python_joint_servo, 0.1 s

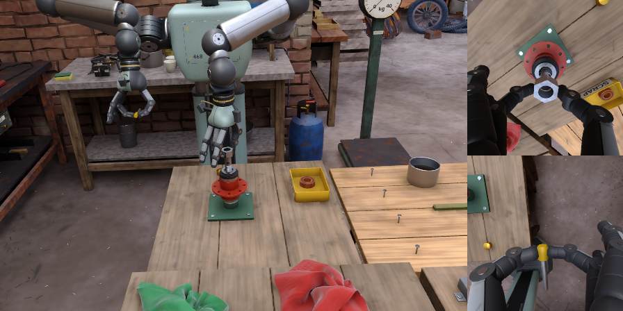R joints 137 55 -120 139 -74 8 -99, 436 -246 1040, 28 0 -96, -1 -100 -1, 7, tips 0 -16 129, 23 78 145, 0 9 130, -23 78 145. L joints 115 8 -118 79 -70 29 120, 590 46 987, 0 0 -100, -76 65 0, 26, tips 0 23 145, 23 -81 144, 0 -20 146, -23 -83 143. Torso joints 710. Base. Camera 1661 84 1544, -88 -2 -47, 1 100 -5
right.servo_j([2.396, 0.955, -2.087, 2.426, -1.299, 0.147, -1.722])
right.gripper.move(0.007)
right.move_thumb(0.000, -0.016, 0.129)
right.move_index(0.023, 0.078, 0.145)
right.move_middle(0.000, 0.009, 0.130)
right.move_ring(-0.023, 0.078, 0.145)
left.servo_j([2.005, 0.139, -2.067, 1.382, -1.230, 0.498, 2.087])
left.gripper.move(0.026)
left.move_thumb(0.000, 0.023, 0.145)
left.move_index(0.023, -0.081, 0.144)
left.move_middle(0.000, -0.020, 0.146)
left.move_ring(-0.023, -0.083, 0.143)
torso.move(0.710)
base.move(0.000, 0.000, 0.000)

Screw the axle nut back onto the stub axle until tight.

right.gripper.move(0.000)
right.move_thumb(0.000, -0.007, 0.123)
right.move_middle(0.000, -0.005, 0.122)
left.servo_j([1.980, 0.141, -2.070, 1.384, -1.216, 0.474, 2.092])
left.gripper.move(0.011)
left.move_thumb(0.000, 0.003, 0.137)
left.move_index(0.023, -0.082, 0.144)
left.move_middle(0.000, 0.011, 0.132)
